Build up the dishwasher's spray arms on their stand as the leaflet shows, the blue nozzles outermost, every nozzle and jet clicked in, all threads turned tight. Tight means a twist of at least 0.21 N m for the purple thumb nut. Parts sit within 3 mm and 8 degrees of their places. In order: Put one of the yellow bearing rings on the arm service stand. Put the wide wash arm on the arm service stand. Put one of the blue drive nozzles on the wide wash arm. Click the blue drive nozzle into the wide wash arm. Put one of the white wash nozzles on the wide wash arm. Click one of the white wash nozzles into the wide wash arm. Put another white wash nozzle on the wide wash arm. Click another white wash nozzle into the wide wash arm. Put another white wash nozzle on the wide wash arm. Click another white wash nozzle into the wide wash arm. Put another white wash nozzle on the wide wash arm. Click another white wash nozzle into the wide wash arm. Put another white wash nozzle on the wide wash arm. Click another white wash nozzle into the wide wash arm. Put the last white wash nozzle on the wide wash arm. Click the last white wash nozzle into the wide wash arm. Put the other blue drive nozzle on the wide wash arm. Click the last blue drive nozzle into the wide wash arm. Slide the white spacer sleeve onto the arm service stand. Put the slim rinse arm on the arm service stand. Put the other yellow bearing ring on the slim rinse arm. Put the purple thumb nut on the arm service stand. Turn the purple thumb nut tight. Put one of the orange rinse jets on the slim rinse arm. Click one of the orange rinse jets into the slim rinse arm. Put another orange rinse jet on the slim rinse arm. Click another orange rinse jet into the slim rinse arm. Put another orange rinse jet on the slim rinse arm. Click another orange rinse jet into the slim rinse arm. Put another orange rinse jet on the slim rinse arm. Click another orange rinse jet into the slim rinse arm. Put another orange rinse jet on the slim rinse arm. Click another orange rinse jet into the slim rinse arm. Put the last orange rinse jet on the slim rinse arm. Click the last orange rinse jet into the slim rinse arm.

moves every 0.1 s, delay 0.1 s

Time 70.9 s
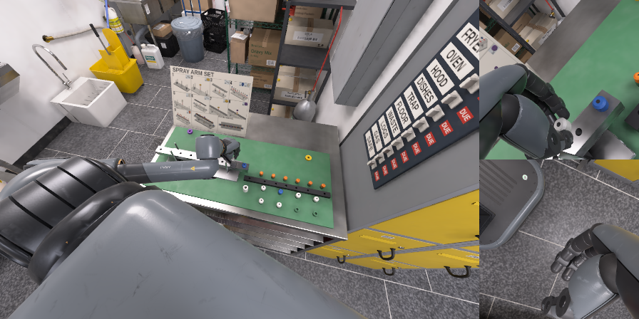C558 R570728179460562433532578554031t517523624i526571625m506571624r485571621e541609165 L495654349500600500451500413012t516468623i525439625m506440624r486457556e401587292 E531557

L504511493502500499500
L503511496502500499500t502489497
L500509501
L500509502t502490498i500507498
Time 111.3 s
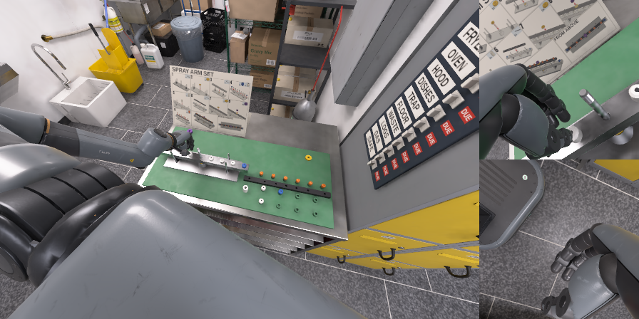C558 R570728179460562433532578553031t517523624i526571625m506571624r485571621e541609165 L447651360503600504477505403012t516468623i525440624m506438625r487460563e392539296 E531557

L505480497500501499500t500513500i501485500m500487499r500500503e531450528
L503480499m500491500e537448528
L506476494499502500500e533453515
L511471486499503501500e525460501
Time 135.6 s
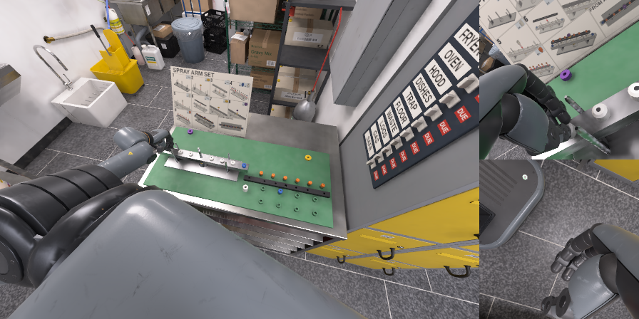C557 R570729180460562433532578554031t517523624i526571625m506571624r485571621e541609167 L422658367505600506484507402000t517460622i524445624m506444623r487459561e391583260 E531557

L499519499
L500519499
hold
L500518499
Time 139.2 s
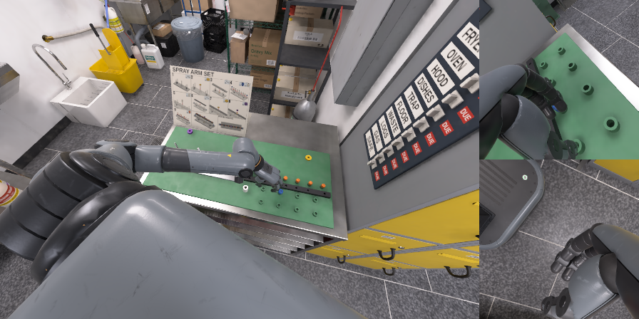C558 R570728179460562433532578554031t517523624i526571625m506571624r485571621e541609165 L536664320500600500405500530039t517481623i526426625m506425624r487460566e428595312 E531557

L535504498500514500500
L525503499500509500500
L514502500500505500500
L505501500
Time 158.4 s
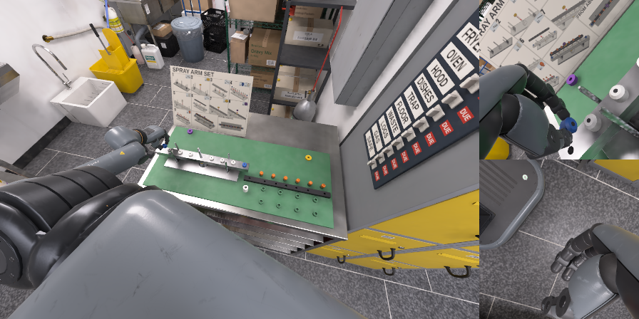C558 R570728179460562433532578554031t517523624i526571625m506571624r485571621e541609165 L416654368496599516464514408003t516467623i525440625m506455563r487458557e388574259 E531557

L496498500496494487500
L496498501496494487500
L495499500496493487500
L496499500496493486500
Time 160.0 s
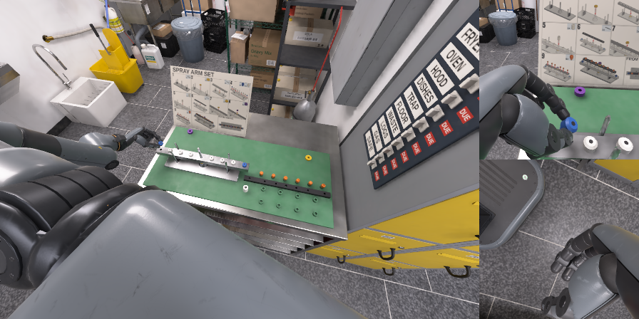C558 R570728179460562433532578554031t517523624i526571625m506571624r485571621e541609165 L411651368566575509512501401003t517467624i525440625m506455563r486457556e389546289 E531557

L496500499496493487500
L496499499497493487500
L497500499497493486500
L497500499497493486500
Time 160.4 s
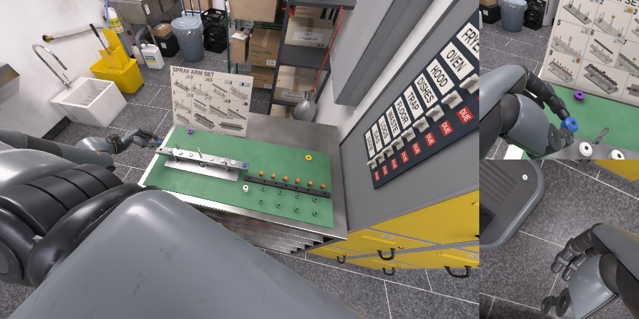C558 R570728179460562433532578554031t517523624i526571625m506571624r485571621e541609165 L410651368578561512522492403003t517467624i525440625m506455563r486457556e388550288 E531557

L497500500496493487500
L496500500496493487500
L496500499497494487500
L497500499497494489500
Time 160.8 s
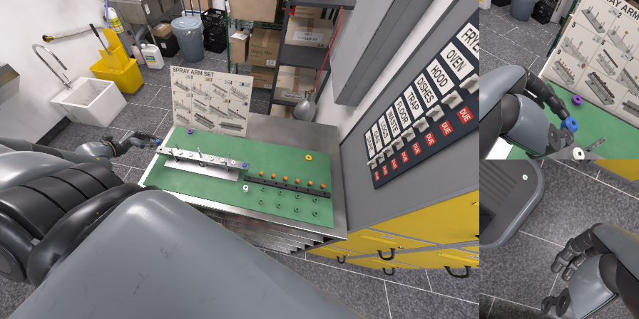C558 R570728179460562433532578554031t517523624i526571625m506571624r485571621e541609165 L409650368588545518529481406003t518467624i525440625m506455563r486457556e388555287 E531557

L498500499497495492500
L499500499498497494500
hold
hold
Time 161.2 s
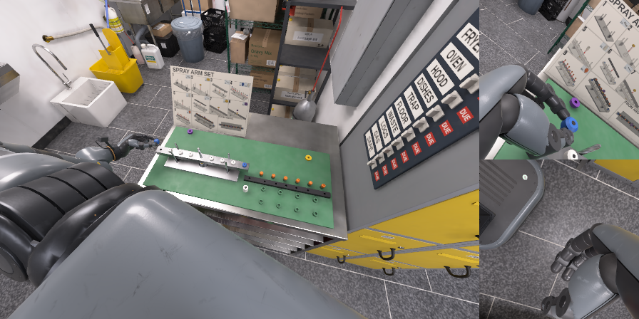C558 R570728179460562433532578554031t517523624i526571625m506571624r485571621e541609165 L408650368591535522532474409003t518467624i525440625m506455563r486457556e388557286 E531557

hold
L500504500
L500509500501500502500
L499513499501500503500
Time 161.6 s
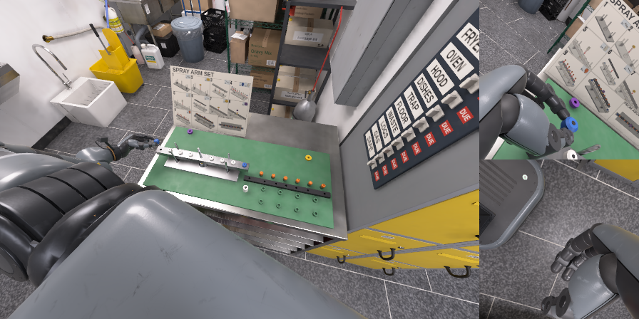C558 R570728179460562433532578554031t517523624i526571625m506571624r485571621e541609165 L408651368591535522532474409003t518467624i525440625m506455563r486457556e388558286 E531557

L498515499501500503500
L498514499501500502500
L498511499501500502500
L500506500
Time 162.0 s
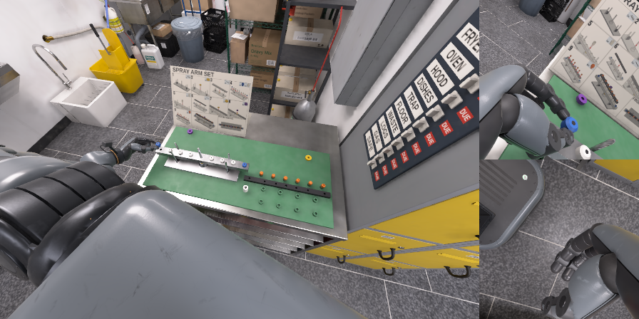C558 R570728179460562433532578554031t517523624i526571625m506571624r485571621e541609165 L407657367590538522532477408003t518467624i525440625m506455563r486457556e389564285 E531557

hold
hold
hold
L498502498499500499500t503483494
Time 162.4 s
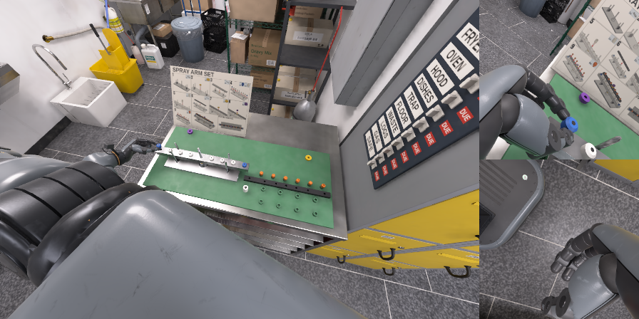C558 R570728179460562433532578554031t517523624i526571625m506571624r485571621e541609165 L407658367589539522533478408003t518467624i525440625m506455563r486457556e389565285 E531557

L496505497498500498500
L499507500
L502507503
L501509502
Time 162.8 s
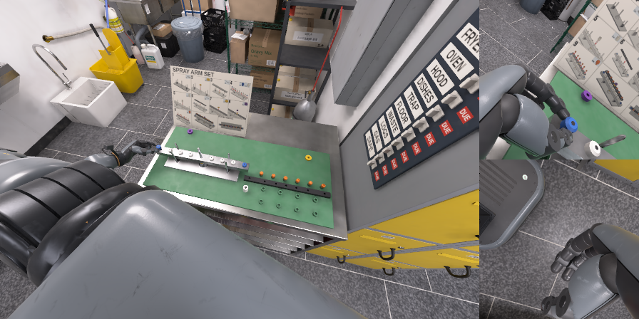C558 R570728179460562433532578554031t517523624i526571625m506571624r485571621e541609165 L407661367590537522532476409003t516467623i525440625m506455563r486457556e390568285 E531557

L500509500
L500506499t500493498i499507498
L500503499t498506502i500493503m500501512r500503510
Lt497503503i500497503
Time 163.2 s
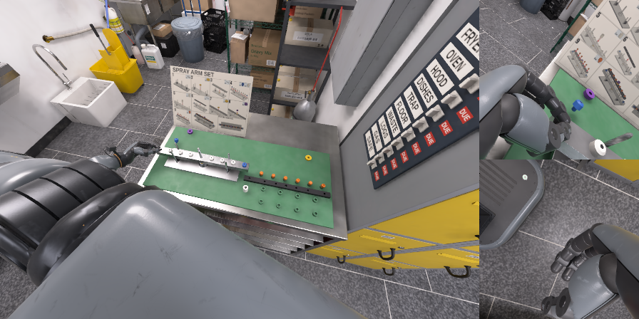C558 R570729179460562433532578554031t517523624i526571625m506571624r485571621e541609166 L407663368590537522532476408000t519459621i524447623m506456566r487458559e391570285 E531557

Lt498502502i500499502
L500500501500500500500t498500501i500503500
Lt497497501i499505500r500500501
Lt498496499i499506498m500500499r500500499
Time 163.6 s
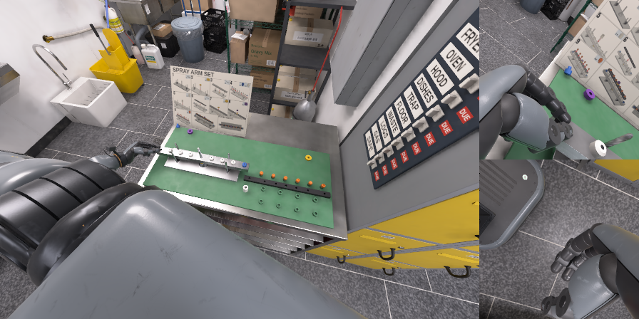C558 R570728179460562433532578554031t517523624i526571625m506571624r485571621e541609166 L407663368590537522532476408000t519460624i524446625m506456575r487460566e391570285 E531557

Lt499488496i499512495m500500497r500500497
Lt500483494i499517493
Lt501482493i499516493m500500497r500500497
L500497500t500488495i499510495m500500499r500500499
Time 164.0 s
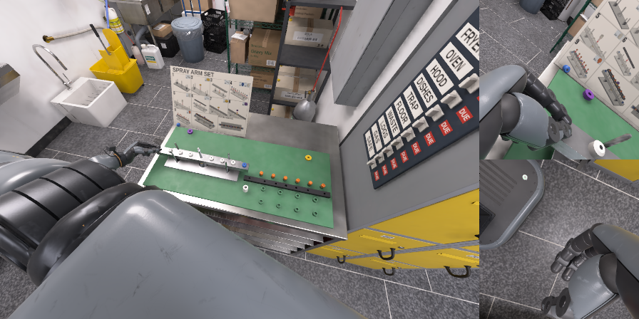C558 R570729179460562433532578554031t517523624i526571625m506571624r485571621e541609166 L407663368590537522532476408000t518459624i524449625m506456572r487460563e390570286 E531557

L500490500t499503498i500496499m500500501r500500501
L499478500t500517500i502483501m500500503r500500504
L499466500t500519500i502481501m500500503
L501459499
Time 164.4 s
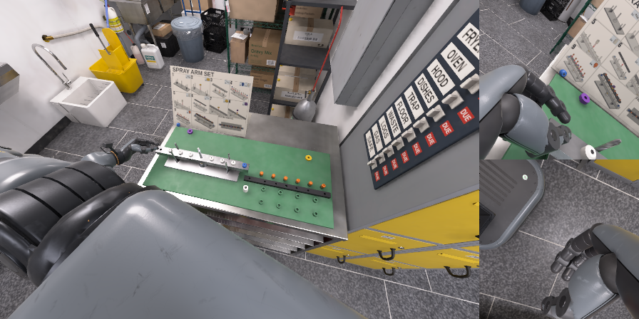C558 R570728179460562433532578553031t517523624i526571625m506571624r485571621e541609165 L407654367590537522532476409008t517471623i525436625m506456574r487460566e388560285 E531557

L502458499t500507500
L502467500i500499500
L502478501
L501487501
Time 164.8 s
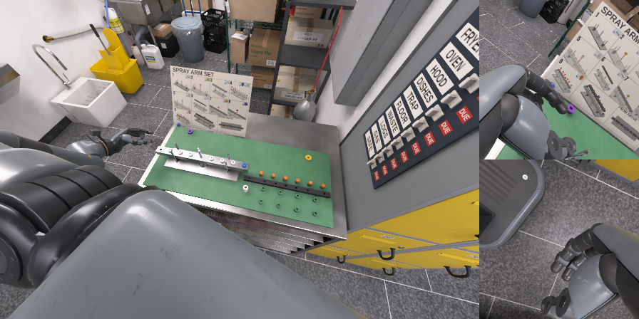C558 R570728179460562433532578554031t517523624i526571625m506571624r485571621e541609165 L407639368590538522533476409018t517478623i526430625m506456575r487460567e388544289 E531557

Lt500499501i500501500
hold
Lt500499500
hold
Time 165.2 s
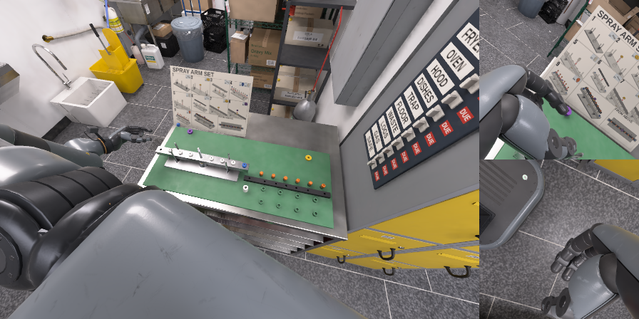C558 R570728179460562433532578554031t517523624i526571625m506571624r485571621e541609165 L407638368590537522532476408017t517477624i526431625m506456575r487460567e389542289 E531557

L500501500
L502503502499500500500
L505506504497500501500
L508510507496499501500e498508496
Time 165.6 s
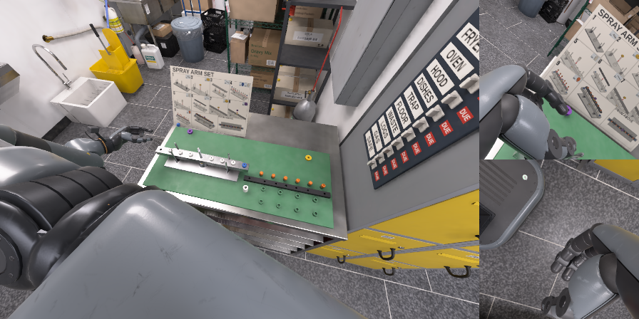C558 R570728179460562433532578554031t517523624i526571625m506571624r485571621e541609165 L408640368590538521532474409017t517477623i526431625m506456575r487460567e389543289 E531557

L511513510496499502500e497514495
L512515513495498503500e497517494
L513517516494497505500e498517493
L514518519493496506500e498523494
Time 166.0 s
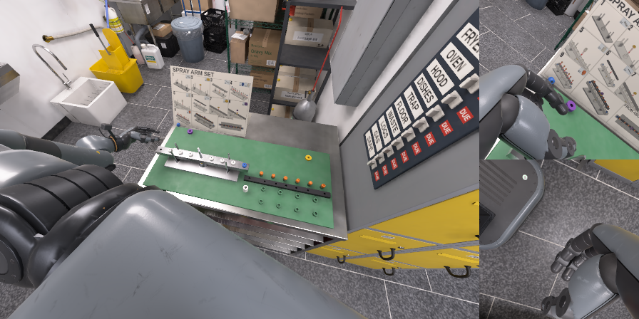C558 R570728179460562433532578554031t517523624i526571625m506571624r485571621e541609165 L413646374588543521536469412017t517477623i526431625m506456575r487460567e388550287 E531557

L515518523493495506500e500527494
L514517526493493508500e502529495
L512515529494490509500e504532496
L509513531495488510500
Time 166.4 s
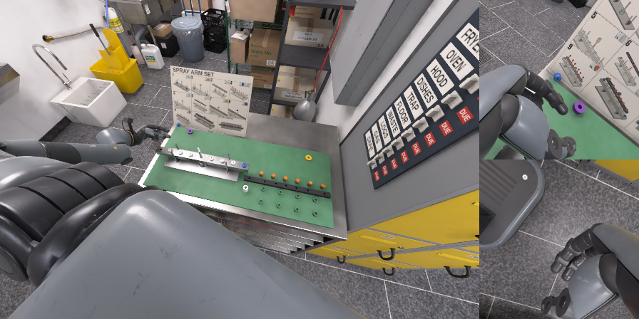C558 R570729179460562433532578554031t517523624i526571625m506571624r485571621e541609165 L419654385580554524548464420017t517477623i526431625m506456575r487460567e389563285 E531557

L507510533495485510500e510538498
L504506533495482510500e514539500
L501502532497480510500e517539502
L499498529498478510500e520538503
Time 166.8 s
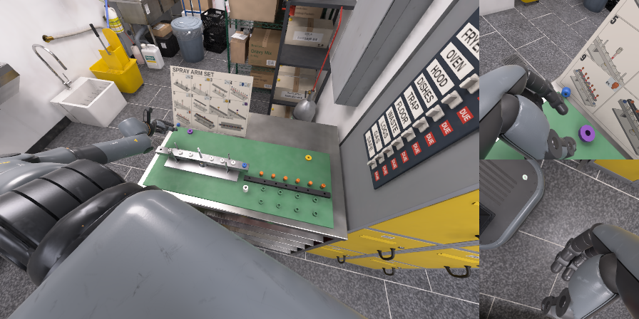C558 R570728179460562433532578554031t517523624i526571625m506571624r485571621e541609165 L420658399564567538571468437017t517477623i526431625m506456575r487460567e394578285 E531557

L496495525498476509500e524537505
L495492520498475508500e526534507
L495490514498474507500e528531508
L495489508499474506500e528528509
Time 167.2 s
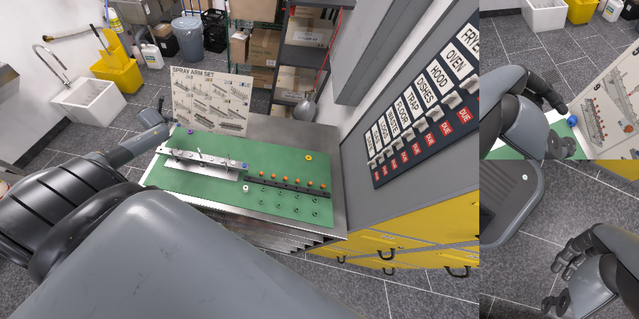C558 R570728179460562433532578554031t517523624i526571625m506571624r485571621e541609165 L418655409539575554592475468017t517477623i526431625m506456575r487460567e405593288 E531557

L496489504499476505500e528524509
L498490500499477505500e528521509
L499490496499479504500e526517509
L500492494499482503500e523513508
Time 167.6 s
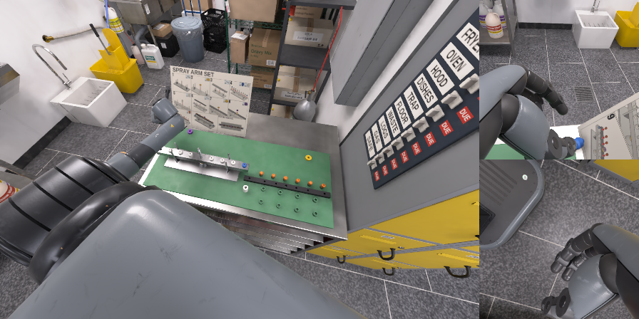C558 R570728179460562433532578554031t517523624i526571625m506571624r485571621e541609165 L415651409514578562598481502017t517477623i526431625m506456575r487460567e416602292 E531557

L501493494499485503500e519510507
L501494494499488502500e516508506
L501496495499491501500
L501498497499495501500
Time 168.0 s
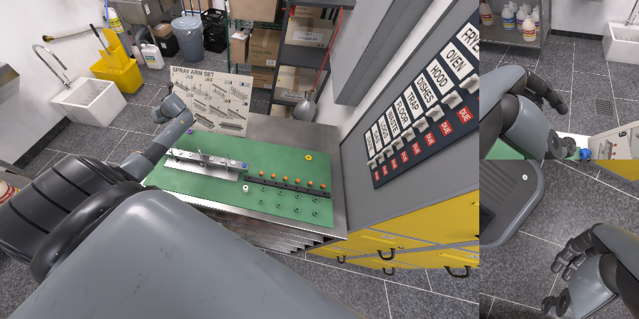C558 R570728179460562433532578554031t517523624i526571625m506571624r485571621e541609165 L415648406500579561597484520017t517477623i526431625m506456575r487460567e423605294 E531557

hold
hold
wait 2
R500502500 L500502500
R500508500e500508500 L500508500e501509499
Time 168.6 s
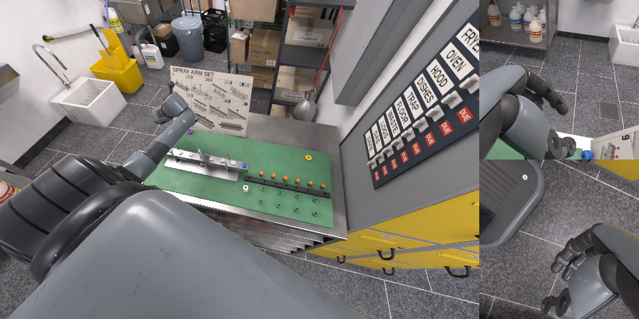C558 R570729179460562433532578554031t517523624i526571625m506571624r485571621e541609166 L415648406498579561596485522017t517477623i526431625m506456575r487460567e423605295 E531557

R500516500e500517499 L500516500e501518499
R500522500e500522500 L500523499e501523500
R500525500e501523502 L500525500e501522500
R500525500e501523502 L500524500e501521500
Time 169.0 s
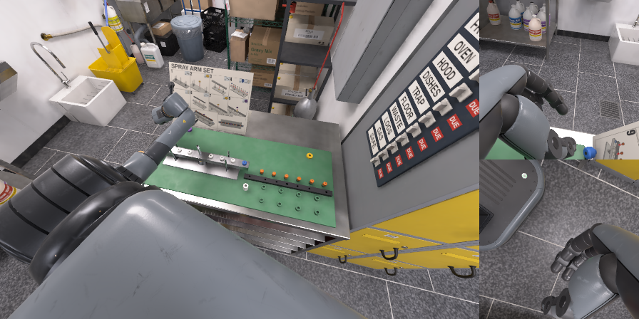C558 R570729179460562433532578554031t517523624i526571625m506571624r485571621e541611166 L415649406498579561596485522017t517477623i526431625m506456575r487460567e424607294 E531557

R500520500e500520499 L500519500e499521500
R500511500e497515496 L500512500e498517500
R500504500
hold
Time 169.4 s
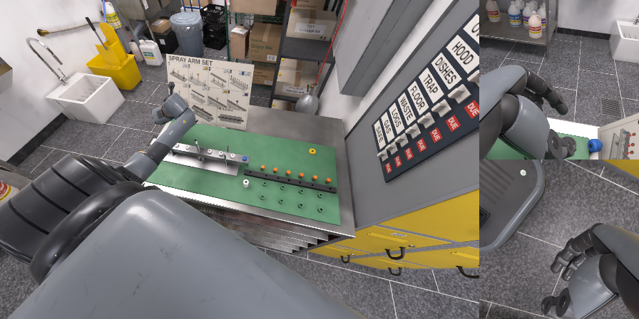C558 R570728179460562433532578554031t517523624i526571625m506571624r485571621e541609165 L415648406498579561596485522017t517477623i526431625m506456575r487460567e423606294 E531557

hold
hold
hold
L502505504500498500500t500499500
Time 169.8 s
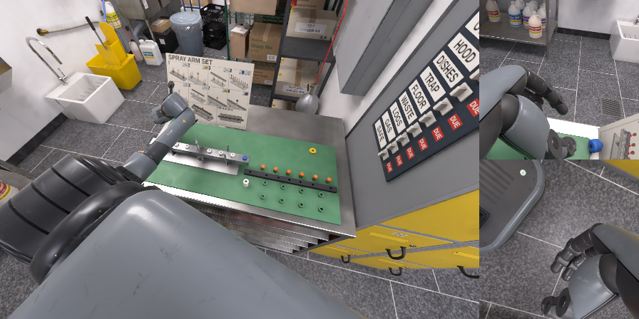C558 R570728179460562433532578554031t517523624i526571625m506571624r485571621e541609165 L415648406498579561596485522017t517477623i526431625m506456575r487460567e423605295 E531557

L504510509500496500500
L505514514501495500500
L506516516501495500500
L506515514500496499500
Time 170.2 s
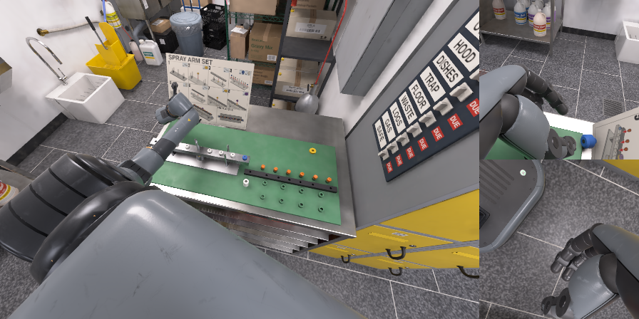C558 R570728179460562433532578554031t517523624i526571625m506571624r485571621e541609165 L417654412494579561595485528016t517476623i526431625m506456575r487460567e430605301 E531557

L505512510500497499500
L502506505500498500500
hold
hold
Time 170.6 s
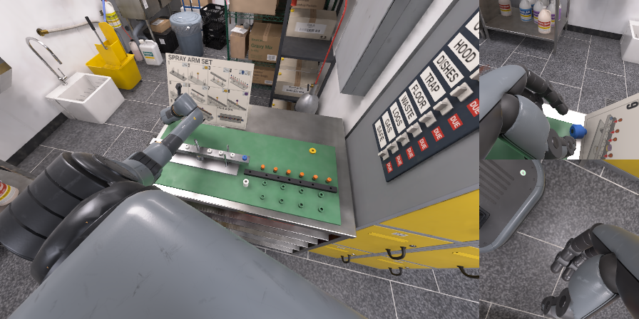C558 R570729179460562433532578554031t517523624i526571625m506571624r485571621e541609165 L419657414493579561594485531016t517476623i526431625m506456575r487460567e434604305 E531557

L500500500
hold
L500501501
L499503501
L499504502500501500500
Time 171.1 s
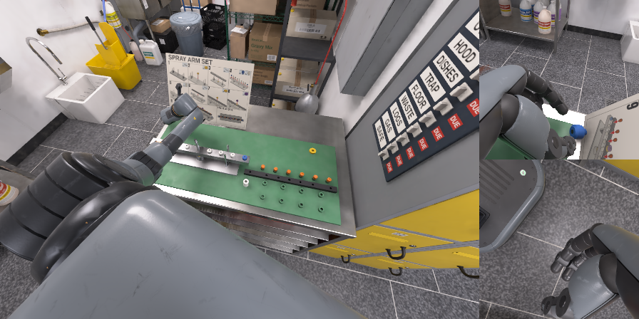C558 R570729179460562433532578554031t517523624i526571625m506571624r485571621e541609165 L418657415493579561594485531016t517476623i526431625m506456575r487460567e435604306 E531557

L499504503500502500500
L499504503
L499504502500501500500
L500504502500502500500
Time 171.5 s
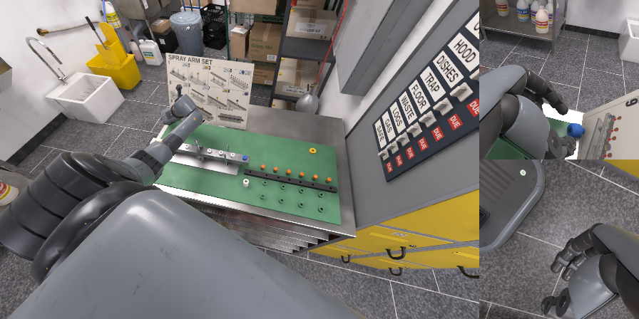C558 R570728179460562433532578554031t517523624i526571625m506571624r485571621e541609165 L418659416494579561594485529016t517476623i526431625m506456575r487460567e435604306 E531557

L499504502
L499504502
L499504503
L500504503500501500500
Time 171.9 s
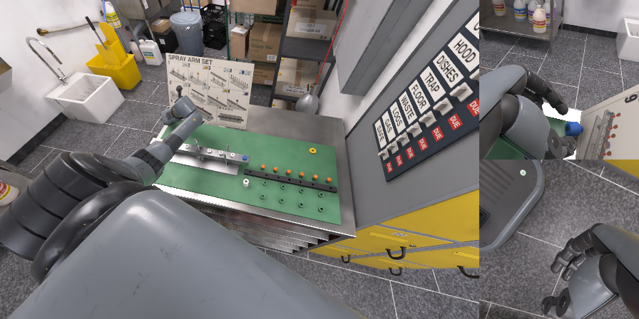C558 R570729179460562433532578554031t517523624i526571625m506571624r485571621e541609165 L418661417495579561595485528016t517476623i526431625m506456575r487460567e436603307 E531557

L500504503
L499504503
L500504503
L500504503
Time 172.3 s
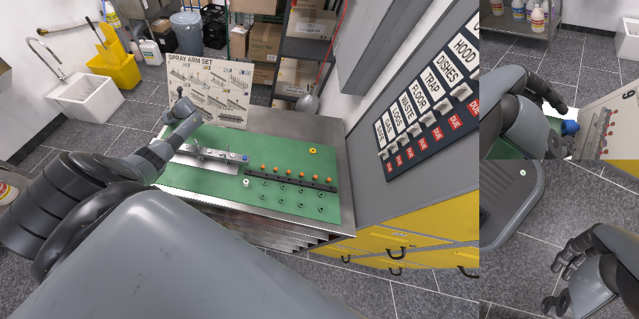C558 R570729179460562433532578554031t517523624i526571625m506571624r485571621e541609165 L418663418495579561595485527016t517476623i526431625m506456575r487460567e437603309 E531557

L500504503
L500503502
L500501501
hold
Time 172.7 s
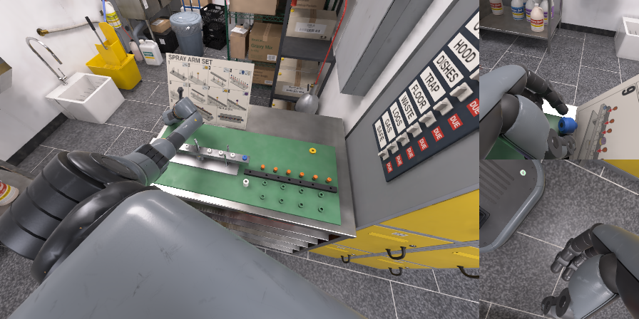C558 R570729179460562433532578554031t517523624i526571625m506571624r485571621e541609166 L418664419496579561595485527016t517476623i526431625m506456575r487460567e439602310 E531557

hold
Lt500495500i499506500
Lt500491500
Lt500496500i499506500
Lt500497500i499506499
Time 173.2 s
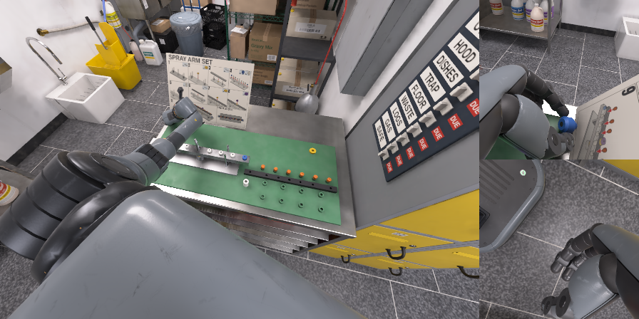C558 R570729179460562433532578554031t517523624i526571625m506571624r485571621e541609165 L418664419495579561595485527007t517470623i525436625m506456575r487460567e439602310 E531557

Lt500501500i500503499
Lt501490497i499510496m500500498r500500498
Lt502483494i499515494m500500497r500500497
Lt502485496i499513496m500500497
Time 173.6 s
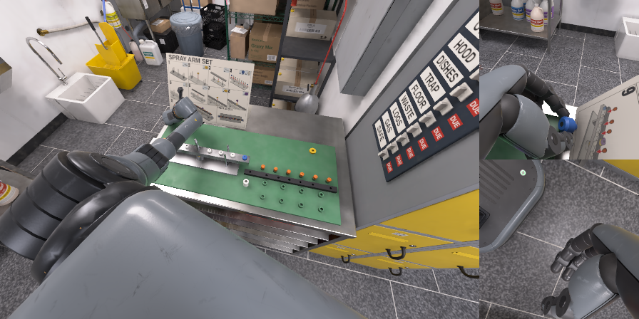C558 R570729179460562433532578554031t517523624i526571625m506571624r485571621e541609165 L418664419495579561595485527004t516469623i525439624m506456573r487460565e439602310 E531557

Lm500500497r500500497
Lm500500497r500500497
Lm500500497r500500497
L500501500t504488497i499512496m500500497r500500497
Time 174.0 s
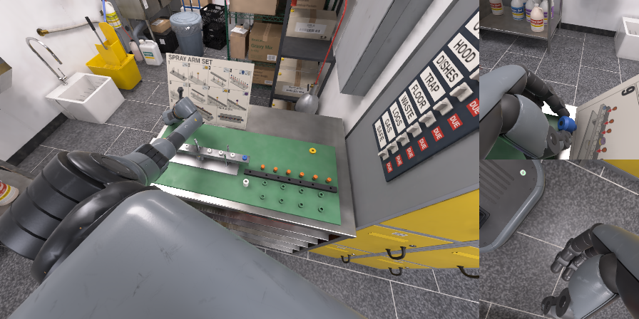C558 R570729179460562433532578554031t517523624i526571625m506571624r485571621e541609166 L418664419495579561595485527004t515468623i525439625m506456569r487460561e439602310 E531557

Lt504489497i499511496m500500497r500500497
L500501501m500500497
Lt504490497i499510496m500500497r500499498
Lt504488497i499511496m500500497
Lm500499498r500499499
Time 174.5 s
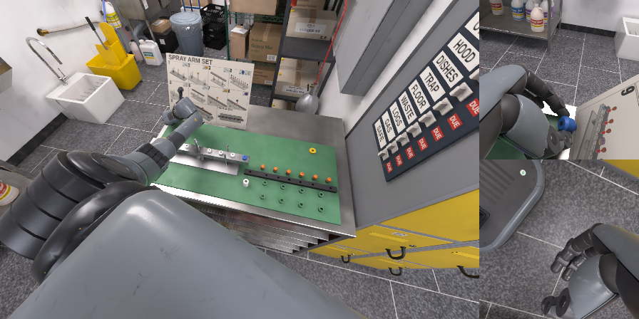C558 R570729179460562433532578554031t517523624i526571625m506571624r485571621e541609166 L418664420495579561595485527004t516468623i525439624m506456565r487459558e439602311 E531557

Lt504487496i499512496r500499499
Lt504484495i499515494r500499499
Lt504481494i498518493r500499499
Lt505479492i498521491
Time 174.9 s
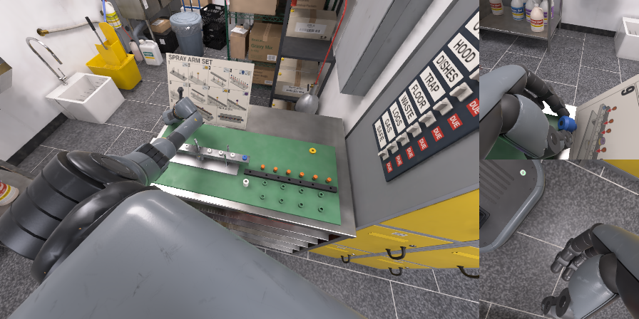C558 R570729179460562433532578554031t517523624i526571625m506571624r485571621e541609166 L418664420495579561595485527004t515468623i525439624m506455564r486458557e439602311 E531557

Lt505476491i498523490
Lt506474489i498525488
L500498498
L500493494t507478492i498523490
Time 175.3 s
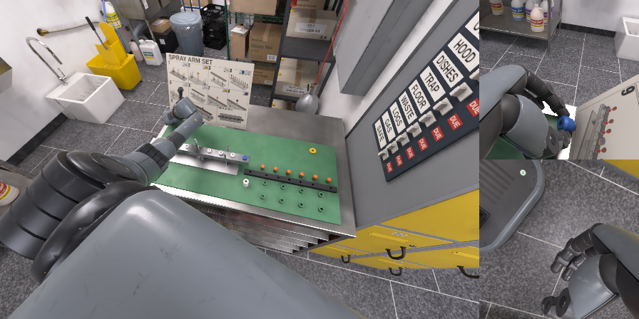C558 R570729179460562433532578554031t517523624i526571625m506571624r485571621e541609165 L418664419496579561595485527002t514466622i525439624m506455564r486457556e438602310 E531557

L501483489t507486496i498516494m500500499r500499499
L501471485t507493498i499509497
L501466484500501501500t507492498i499510497e478503482
L501467486499503502500t505489497i499512496
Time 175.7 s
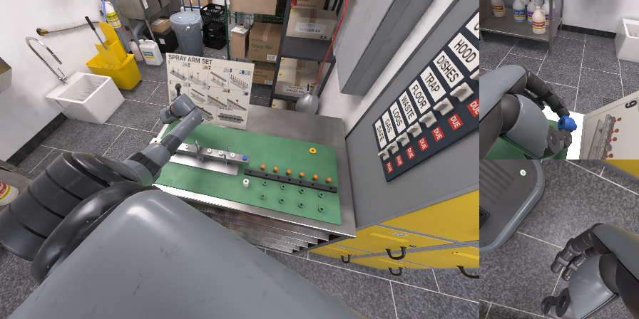C558 R570729179460562433532578554031t517523624i526571625m506571624r485571621e541609166 L418653414495579561595485526005t517468623i525439625m506455563r486456555e431604303 E531557

L500475488497507503500t504484495i499516494r500501501
L498486491496510505500t503480493i498520492m500500501
L498494491495513506500t503477491i498523490
L498496490494514507500t504479492i498521491
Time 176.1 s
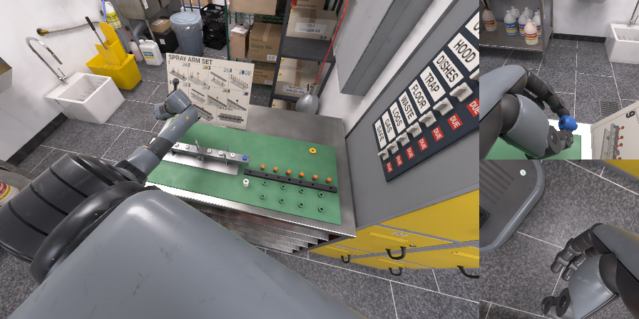C558 R570729179460562433532578554031t517523624i526571625m506571624r485571621e541609165 L417646409498582557599493513004t516468623i525439625m506455563r486457556e423604297 E531557

L498496490494515507500t505487496i499513495m500500499r500499499
L499497490494515507500t505491497i499510496
L498497490495515507500
L498497490495515506500t504490497r500500501e480491488
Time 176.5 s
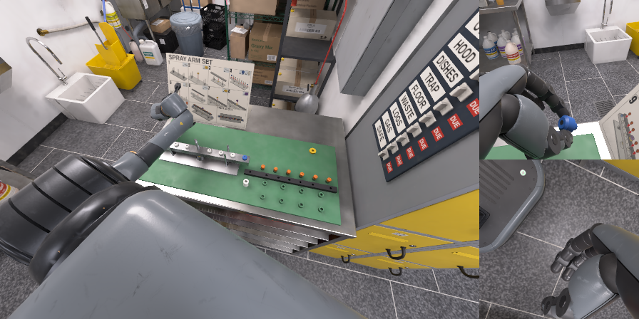C558 R570729179460562433532578554031t517523624i526571625m506571624r485571621e541609166 L417645404501586550600504491005t517468623i525439624m506455563r486456555e416602291 E531557

L498496490494515506500t503488497i499512496m500500501e480489489
L498496490494514507500t503487497e482489490
L498497490494514507500e483489490
L499497491494515507500t503487496i499513495e483488490
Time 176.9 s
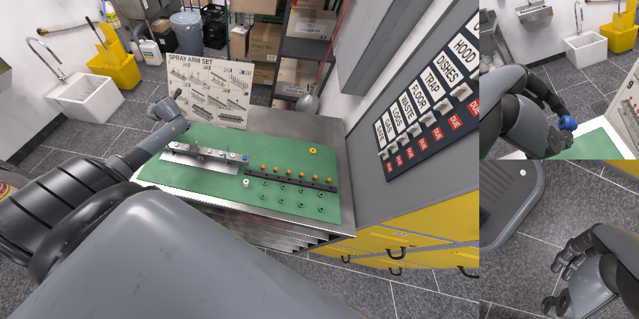C558 R570728179460562433532578554031t517523624i526571625m506571624r485571621e541609165 L416643399502591542594512469005t517468623i525438625m506455563r486457557e408597286 E531557

L499496491495515506500e483486490
L498496490495514506500
L498497490494514507500
L498497490494515507500
